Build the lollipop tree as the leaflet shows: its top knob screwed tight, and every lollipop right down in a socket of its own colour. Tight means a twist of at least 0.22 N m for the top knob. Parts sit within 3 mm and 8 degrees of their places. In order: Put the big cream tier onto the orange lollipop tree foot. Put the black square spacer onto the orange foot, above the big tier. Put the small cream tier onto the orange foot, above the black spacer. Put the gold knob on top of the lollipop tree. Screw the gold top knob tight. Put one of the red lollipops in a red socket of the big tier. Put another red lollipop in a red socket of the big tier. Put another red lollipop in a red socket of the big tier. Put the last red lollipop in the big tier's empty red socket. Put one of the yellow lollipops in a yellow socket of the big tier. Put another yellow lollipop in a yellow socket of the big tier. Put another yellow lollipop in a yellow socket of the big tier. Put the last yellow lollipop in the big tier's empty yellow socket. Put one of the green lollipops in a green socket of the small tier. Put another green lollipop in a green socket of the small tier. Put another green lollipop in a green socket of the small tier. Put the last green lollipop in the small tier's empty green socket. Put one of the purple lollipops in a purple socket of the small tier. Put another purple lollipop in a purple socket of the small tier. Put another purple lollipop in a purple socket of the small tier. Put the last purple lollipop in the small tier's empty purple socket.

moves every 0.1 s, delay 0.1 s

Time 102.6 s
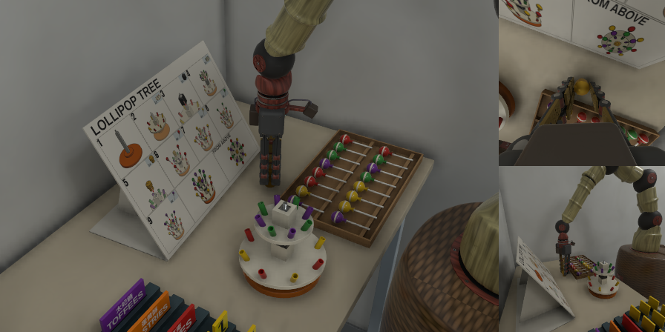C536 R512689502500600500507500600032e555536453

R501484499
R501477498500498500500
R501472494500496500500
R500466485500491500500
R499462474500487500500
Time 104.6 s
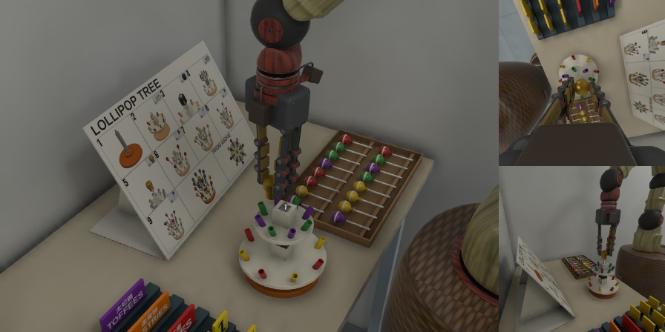C536 R511643434500600501426499567032e586506405

R503501497
R502499500500500500500
hold
hold
hold
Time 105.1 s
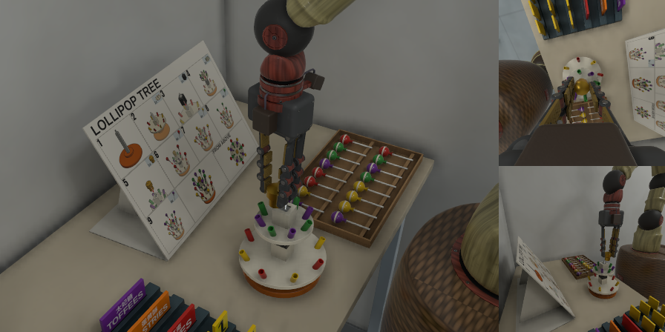C536 R512644432500600500424500565032e587506405

R501498500
hold
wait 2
R505499504
R508500508
R511503512
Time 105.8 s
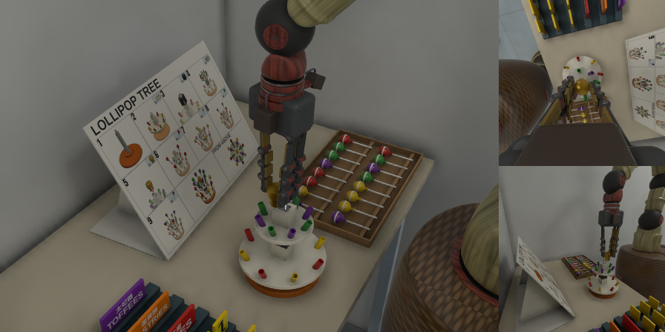C536 R513645433500600500424500565032e587506405

R512506514
R509509510
R504509504
R502507500
R501505499
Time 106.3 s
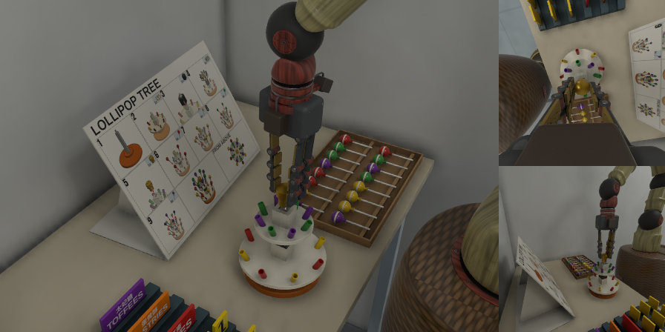C536 R517649438500600500424500565032e586507407

hold
R501500500500500500500
hold
hold
R501500500500522500500
R501500500500543500500
